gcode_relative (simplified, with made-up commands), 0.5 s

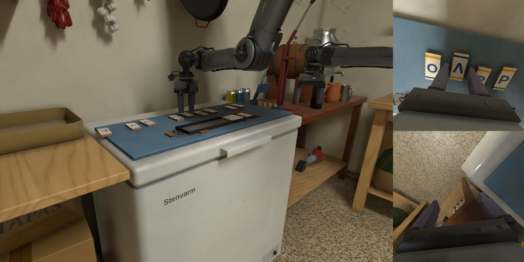R 463 -15 64, 0 0 -100, 0 100 0, 94. L 360 554 44, 0 0 -100, 65 -76 0, 45. Base. Camera -629 492 271, 95 2 -31, 2 -100 0

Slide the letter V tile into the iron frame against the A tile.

T2 G91 G1 X-0.4 Y0.3 Z-14.7
